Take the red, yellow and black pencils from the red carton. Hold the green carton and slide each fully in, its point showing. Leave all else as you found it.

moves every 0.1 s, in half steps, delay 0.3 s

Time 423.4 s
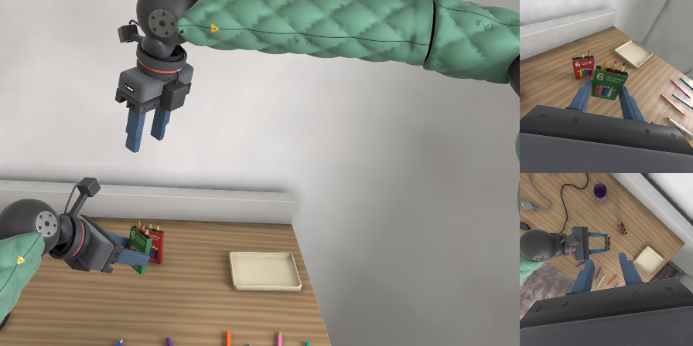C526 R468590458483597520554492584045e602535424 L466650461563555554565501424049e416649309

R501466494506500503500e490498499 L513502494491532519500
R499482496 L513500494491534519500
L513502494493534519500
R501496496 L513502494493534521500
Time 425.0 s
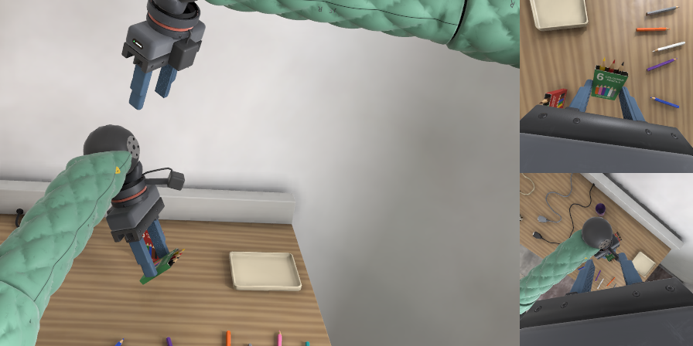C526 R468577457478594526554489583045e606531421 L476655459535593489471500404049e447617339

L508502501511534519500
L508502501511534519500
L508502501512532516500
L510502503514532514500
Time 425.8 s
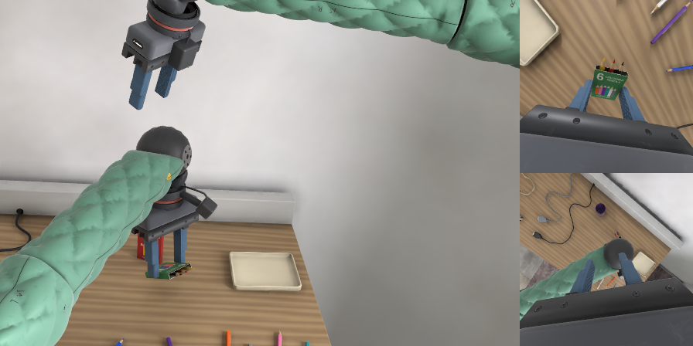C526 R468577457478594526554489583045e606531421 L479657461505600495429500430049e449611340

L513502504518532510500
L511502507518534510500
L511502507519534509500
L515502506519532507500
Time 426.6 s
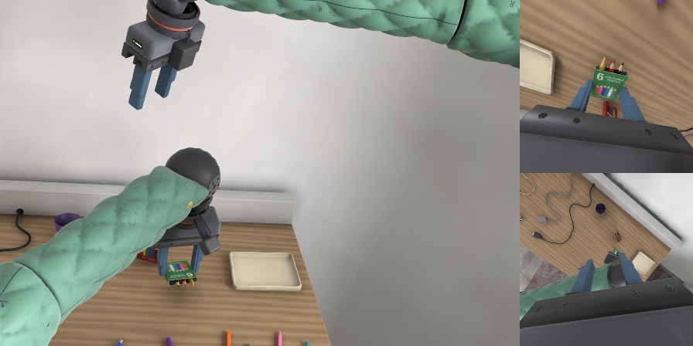C526 R468577457478594526554489583045e606531421 L484660464494597522404500472049e440611335

L513512504516528502500
L510526503512520500500
L506532499508510499500
L502528498
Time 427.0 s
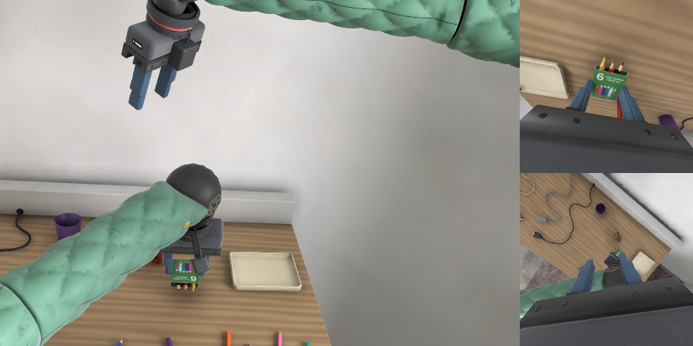C526 R468577457478594526554489583045e606531421 L487661466498594535400500494049e436613332

L502516498
hold
hold
hold
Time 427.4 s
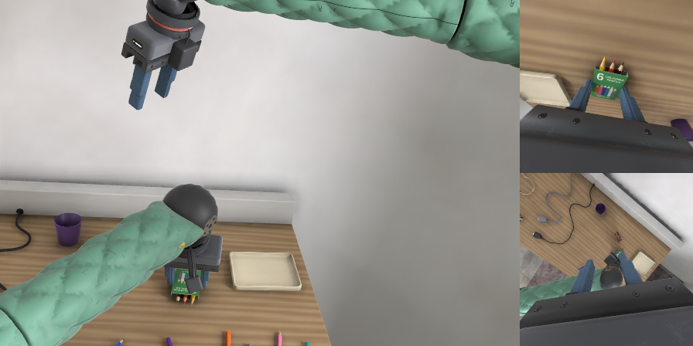C526 R468577457478594526554489583045e606531421 L488668467501592539400500500049e434619330

L499496496500502500524
hold
hold
hold
hold
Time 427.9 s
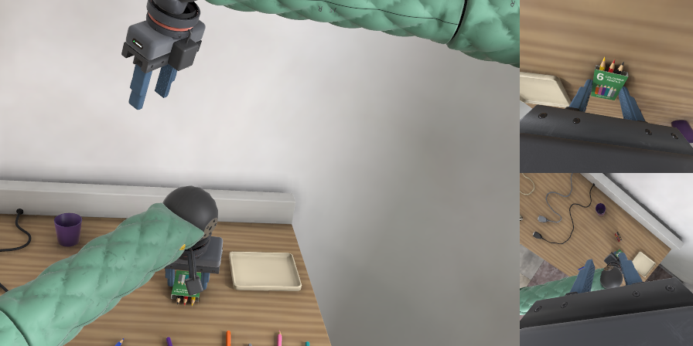C526 R468577457478594526554489583045e606531421 L488668466501592539400500501049e434619330

hold
L501488494
L500474488
L499452482
L499430478
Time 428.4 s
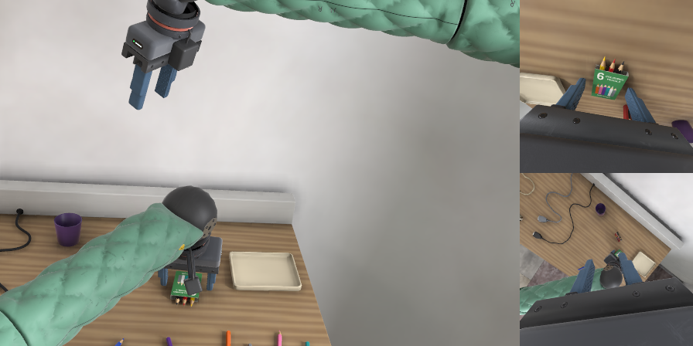C526 R468577457478594526554489583045e606531421 L488668466501592539400500501073e433619330

L501420478
L501420480
L500430484
L500448488
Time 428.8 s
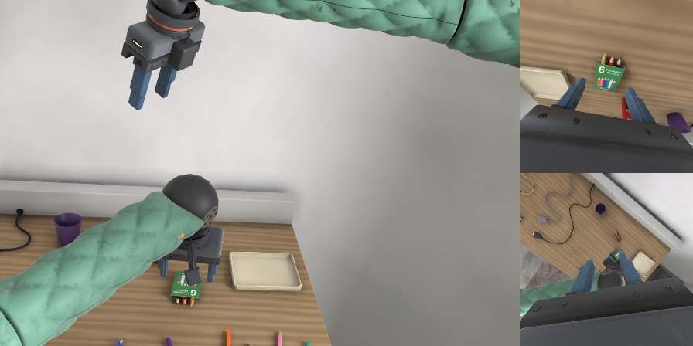C526 R468577457478594526554489583045e606531421 L488658463501592539400500501073e431612328

L501468490
hold
hold
hold
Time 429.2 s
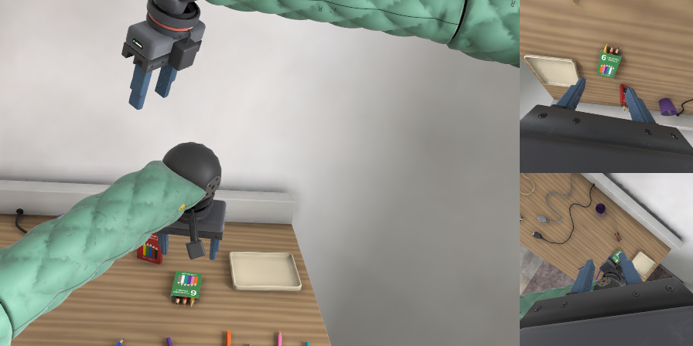C526 R468577457478594526554489583045e606531421 L488645460501592539400500501073e430606327

hold
hold
hold
hold
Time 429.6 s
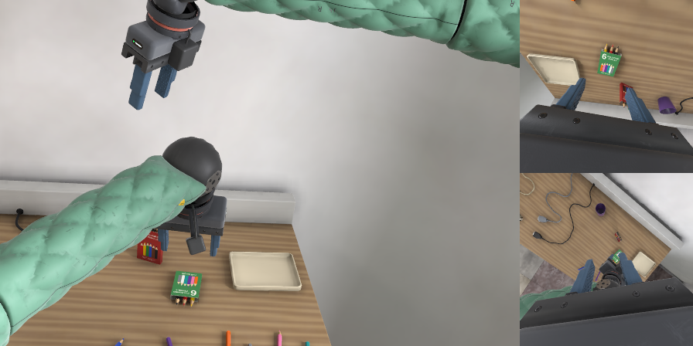C526 R468577457478594526554489583045e606531421 L488645460501592539400500501073e430606327

hold
hold
hold
hold
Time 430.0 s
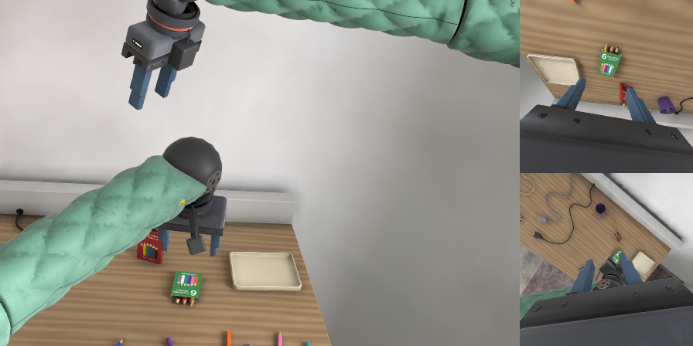C526 R468577457478594526554489583045e606531421 L488645460501592539400500501073e430606327

hold
hold
hold
hold
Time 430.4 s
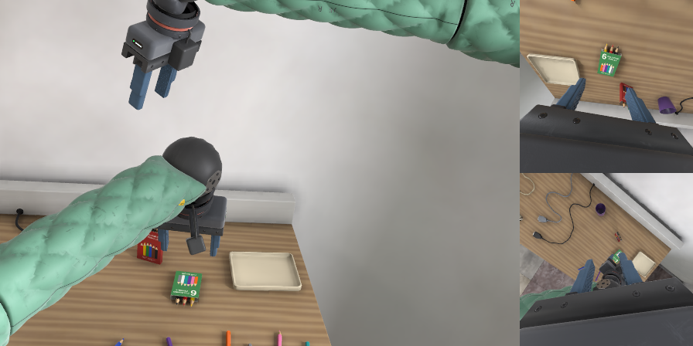C526 R468577457478594526554489583045e606531421 L488645460501592539400500501073e430606327

done
